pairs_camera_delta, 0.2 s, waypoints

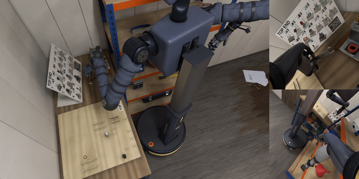R 613 -310 1250, 3 55 83, -88 41 -24, 96, tips 15 -12 123, 21 106 124, 4 106 125, -13 107 122, -28 104 102. L -301 -105 1233, 16 54 82, 99 -9 -14, 2, tips 18 -33 107, 19 -55 107, 6 -45 63, -10 -43 56, -22 -42 51. Base. Camera 1135, -4 -55 -83

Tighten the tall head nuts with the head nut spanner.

R: position x=+0 y=+0 z=+0 rotation rx=-0.1 ry=-0.2 rz=-0.2 thumb thumb_x=+0 thumb_y=+0 thumb_z=+0 index index_x=+0 index_y=+0 index_z=+0 middle middle_x=+0 middle_y=+0 middle_z=+0 ring ring_x=+0 ring_y=+0 ring_z=+0 | L: position x=-6 y=-58 z=+18 rotation rx=-0.6 ry=-3.1 rz=-7.0 grip=-2 thumb thumb_x=+0 thumb_y=-7 thumb_z=-5 index index_x=+1 index_y=+4 index_z=-2 middle middle_x=+0 middle_y=+0 middle_z=+0 ring ring_x=+0 ring_y=+0 ring_z=+0 little little_x=+0 little_y=+1 little_z=+1 | base forward=+0 left=+0 turn_left=+0.0
